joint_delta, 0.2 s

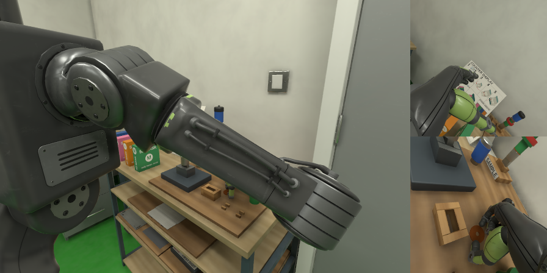R joints 15 59 -37 111 -135 50 -164, 435 -270 808, 0 -1 -100, 91 41 0, 20, tips 16 21 107, 17 67 108, 6 44 70, -10 40 62, -21 40 56. L joints 10 47 34 135 69 -70 86, 428 298 1220, 53 -81 -25, -84 -54 -3, 96, tips 15 12 123, 21 -106 124, 4 -106 125, -13 -107 122, -28 -104 102. Torso joints 444. Base. Camera -175 -440 1213, 88 38 -29, 39 -92 -1

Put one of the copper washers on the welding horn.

R500498499497499500500485t500503499i501495498m500500497r500500497l500500498 L500500499500500500500500 B500500500
